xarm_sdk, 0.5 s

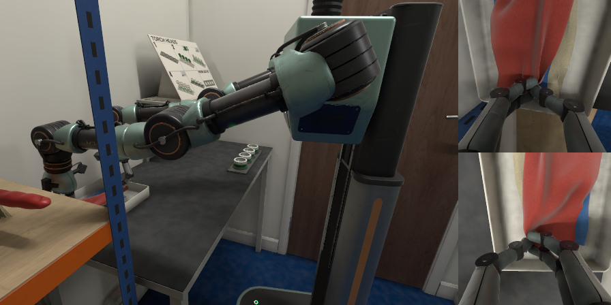R 652 -34 809, -2 13 -99, 98 -19 -5, 0, tips 0 -13 143, 12 -2 143, -12 -4 144. L 710 151 805, 16 -4 -99, -97 19 -16, 0, tips 0 2 142, 12 -3 148, -12 -8 142. Base. Camera 190 672 1216, 11 -93 -34, -99 -13 3
right.set_servo_cartesian([651.5, -34.1, 809.1, -177.4, -7.3, 78.6])
right.set_gripper_position(0)
right.move_thumb(0.0, -12.5, 142.7)
right.move_index(11.5, -2.4, 143.0)
right.move_middle(-11.5, -4.2, 144.5)
left.set_servo_cartesian([709.5, 151.5, 805.3, -170.6, -0.4, -101.2])
left.set_gripper_position(0)
left.move_thumb(0.0, 2.3, 142.5)
left.move_index(11.5, -3.4, 147.6)
left.move_middle(-11.5, -8.3, 142.1)
base.move(0.0, 0.0, 0.0)

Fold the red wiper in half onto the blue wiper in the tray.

right.set_servo_cartesian([640.1, -32.3, 801.5, -175.0, -8.1, 78.3])
right.move_thumb(0.0, 9.5, 130.8)
right.move_index(11.5, -17.7, 134.0)
right.move_middle(-11.5, -22.1, 133.1)
left.set_servo_cartesian([701.8, 153.5, 800.2, -168.7, -0.3, -101.2])
left.move_thumb(0.0, -19.2, 128.4)
left.move_index(11.5, 22.8, 132.6)
left.move_middle(-11.5, 0.8, 138.1)
base.move(-0.1, 0.0, 0.0)
